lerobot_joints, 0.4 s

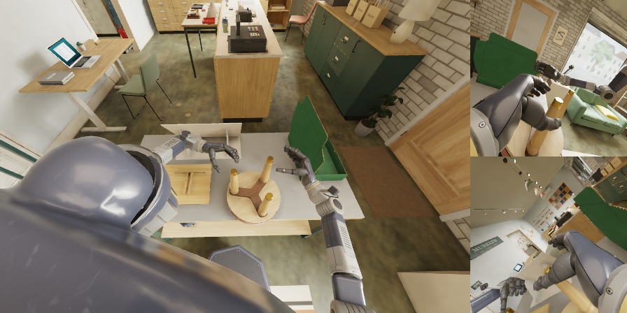R joints 24 17 -47 66 127 -46 -35, 525 66 304, -12 99 3, 97 11 20, 93, tips 15 -7 125, 21 100 126, 4 101 125, -13 101 122, -28 101 104. L joints 76 51 -94 53 142 -95 -54, 399 259 269, -43 -84 -32, -78 53 -33, 69, tips 15 -5 124, 21 -88 126, 4 -89 125, -13 -90 122, -27 -88 110. Torso joints 776. Base. Head 32 54. Camera 119 40 828, 49 31 -82, 53 -85 -1
{"right_j1.pos": 23.6, "right_j2.pos": 17.4, "right_j3.pos": -46.8, "right_j4.pos": 66.2, "right_j5.pos": 127.2, "right_j6.pos": -45.6, "right_j7.pos": -34.7, "right_grip.pos": 96, "right_thumb_x.pos": 15.1, "right_thumb_y.pos": -7.0, "right_thumb_z.pos": 124.6, "right_index_x.pos": 21.1, "right_index_y.pos": 100.2, "right_index_z.pos": 125.8, "right_middle_x.pos": 3.8, "right_middle_y.pos": 100.8, "right_middle_z.pos": 125.1, "right_ring_x.pos": -12.8, "right_ring_y.pos": 100.8, "right_ring_z.pos": 121.7, "right_little_x.pos": -27.8, "right_little_y.pos": 100.6, "right_little_z.pos": 104.3, "left_j1.pos": 76.0, "left_j2.pos": 50.5, "left_j3.pos": -93.8, "left_j4.pos": 52.9, "left_j5.pos": 142.5, "left_j6.pos": -95.5, "left_j7.pos": -53.8, "left_grip.pos": 71, "left_thumb_x.pos": 15.3, "left_thumb_y.pos": -5.1, "left_thumb_z.pos": 124.4, "left_index_x.pos": 21.0, "left_index_y.pos": -88.4, "left_index_z.pos": 125.8, "left_middle_x.pos": 4.1, "left_middle_y.pos": -88.9, "left_middle_z.pos": 125.3, "left_ring_x.pos": -12.6, "left_ring_y.pos": -89.6, "left_ring_z.pos": 121.5, "left_little_x.pos": -27.2, "left_little_y.pos": -87.7, "left_little_z.pos": 109.6, "t1.pos": 776.3, "forward.pos": 0.0, "left.pos": 0.0, "turn_left.pos": 0.0, "pan.pos": 31.9, "tilt.pos": 53.9}

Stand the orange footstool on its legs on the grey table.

{"right_j1.pos": 23.5, "right_j2.pos": 17.4, "right_j3.pos": -46.7, "right_j4.pos": 66.0, "right_j5.pos": 127.4, "right_j6.pos": -45.7, "right_j7.pos": -34.9, "right_grip.pos": 96, "right_thumb_x.pos": 15.4, "right_thumb_y.pos": -6.7, "right_thumb_z.pos": 124.7, "right_index_x.pos": 21.1, "right_index_y.pos": 99.8, "right_index_z.pos": 125.8, "right_middle_x.pos": 3.9, "right_middle_y.pos": 100.9, "right_middle_z.pos": 125.0, "right_ring_x.pos": -12.7, "right_ring_y.pos": 101.0, "right_ring_z.pos": 121.7, "right_little_x.pos": -27.8, "right_little_y.pos": 100.8, "right_little_z.pos": 104.2, "left_j1.pos": 76.8, "left_j2.pos": 43.4, "left_j3.pos": -87.8, "left_j4.pos": 45.8, "left_j5.pos": 142.8, "left_j6.pos": -99.3, "left_j7.pos": -44.9, "left_grip.pos": 72, "left_thumb_x.pos": 15.4, "left_thumb_y.pos": -4.7, "left_thumb_z.pos": 124.3, "left_index_x.pos": 21.0, "left_index_y.pos": -88.6, "left_index_z.pos": 125.8, "left_middle_x.pos": 4.2, "left_middle_y.pos": -89.1, "left_middle_z.pos": 125.3, "left_ring_x.pos": -12.7, "left_ring_y.pos": -89.4, "left_ring_z.pos": 121.5, "left_little_x.pos": -28.0, "left_little_y.pos": -91.1, "left_little_z.pos": 108.0, "t1.pos": 777.2, "forward.pos": 0.0, "left.pos": -0.1, "turn_left.pos": 0.0, "pan.pos": 31.8, "tilt.pos": 53.9}
